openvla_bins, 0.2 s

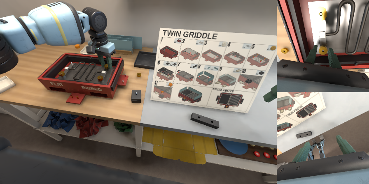R 393 28 286, 0 64 77, 91 32 -26, 80. L -165 -140 579, 0 63 78, -90 -34 27, 33. Base. Head 10 50. Camera 433, 0 -64 -77

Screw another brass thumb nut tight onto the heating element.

128 128 128 128 128 128 186 128 127 128 128 75 62 77 128 128 128 128 128
